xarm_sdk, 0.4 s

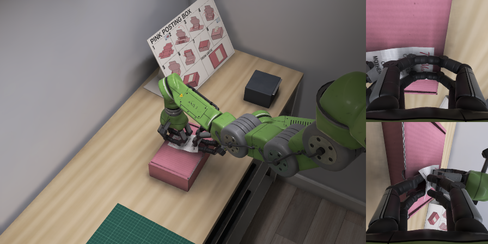R 544 240 103, 60 53 -61, 45 41 79, 5, tips 18 -14 145, 18 8 144, -18 7 144, -18 -11 145. L 620 289 68, -2 -2 -100, 85 53 -2, 0, tips 18 5 128, 18 -5 128, -18 -6 129, -18 5 128. Base. Camera -278 784 1287, 58 -34 -74, -51 -86 0
right.set_servo_cartesian([544.2, 240.4, 103.5, 127.5, 0.2, 131.6])
right.set_gripper_position(35)
right.move_thumb(18.2, -13.6, 145.2)
right.move_index(18.4, 7.5, 143.6)
right.move_middle(-18.4, 7.3, 143.6)
right.move_ring(-18.4, -11.3, 144.8)
left.set_servo_cartesian([620.4, 289.1, 68.4, -178.8, 0.3, 122.2])
left.set_gripper_position(0)
left.move_thumb(18.5, 5.1, 127.8)
left.move_index(18.4, -4.7, 128.5)
left.move_middle(-18.4, -5.5, 128.5)
left.move_ring(-18.4, 4.9, 128.1)
base.move(0.0, 0.0, 0.0)

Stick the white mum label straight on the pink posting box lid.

right.set_servo_cartesian([538.2, 237.6, 103.3, 128.2, -0.1, 132.1])
right.set_gripper_position(40)
right.move_thumb(17.6, -14.1, 144.7)
right.move_index(18.4, 7.4, 142.5)
right.move_middle(-18.4, 6.8, 142.2)
right.move_ring(-18.4, -10.6, 143.7)
left.set_servo_cartesian([616.6, 287.9, 52.6, -177.8, 0.1, 122.2])
left.set_gripper_position(2)
left.move_thumb(18.4, -9.9, 116.7)
left.move_index(18.4, 20.2, 108.4)
left.move_middle(-18.4, 20.8, 108.6)
left.move_ring(-18.4, -18.9, 108.8)
base.move(-0.2, 0.0, 0.0)
